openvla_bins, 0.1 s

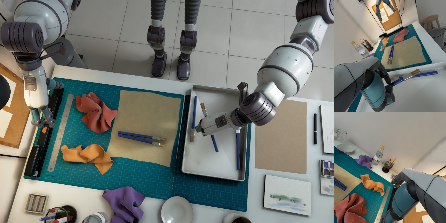R -390 -26 853, -1 29 96, -14 95 -29, 119, tips 21 -14 152, 30 130 154, 6 130 155. L 167 68 980, 0 28 96, 95 -29 8, 0, tips 24 -44 133, 27 -70 136, 9 -55 79. Base. Camera 1038, 1 -29 -96

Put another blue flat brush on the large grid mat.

128 128 128 128 128 128 255 128 128 128 128 128 128 128 128 128 116 129 126 127 123 117 0 128 128 128 128 128 128 128 128 128 128 128 128
